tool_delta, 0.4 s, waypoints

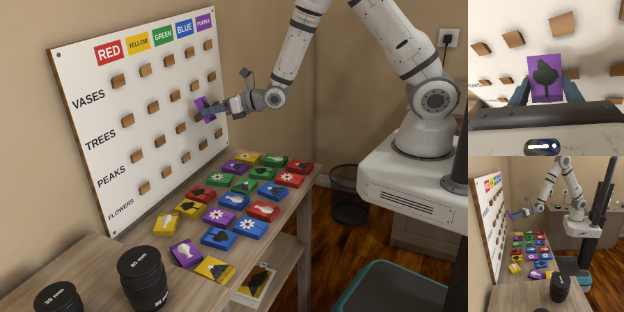R -119 422 1102, -94 23 24, 29 22 93, 55. Camera 1436, -4 47 88, 100 9 0

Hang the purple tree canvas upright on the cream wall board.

R561587475481543482499
